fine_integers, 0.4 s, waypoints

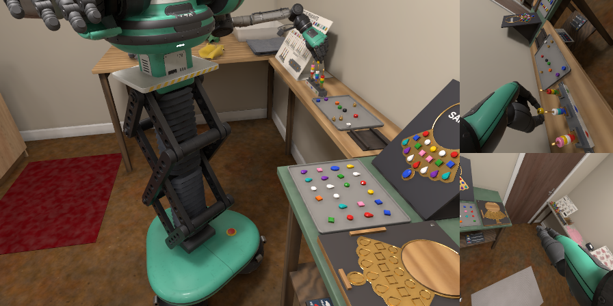R 342 -377 1263, 0 0 -100, 100 0 0, 30, tips 55 104 74, 27 143 97, 5 153 102, -18 145 97, -40 123 85. L 110 684 937, 16 40 -91, -93 37 0, 4, tips 15 -33 125, 16 -61 126, 7 -44 70, -10 -41 62, -21 -40 56. Base. Camera 799 -507 1334, -62 57 -55, 70 72 -4
34180,-37728,126313,-22181,-22195,-19,2952,5519,10369,7439,2665,14308,9722,453,15335,10217,-1763,14468,9734,-3981,12256,8535,10961,68434,93668,-15431,22868,3498,400,1537,-3336,12455,1580,-6051,12559,658,-4420,6980,-965,-4089,6177,-2090,-4006,5598,0,0,0

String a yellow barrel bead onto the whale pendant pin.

34148,-37738,126291,-22211,-22211,1,2881,5520,10364,7443,2673,14320,9708,452,15342,10134,-1779,14444,9775,-3989,12256,8532,10743,68684,92627,-15433,22866,3497,0,1496,-3797,12398,1622,-5522,12463,649,-4403,7045,-973,-4100,6143,-2055,-4007,5602,0,1,3
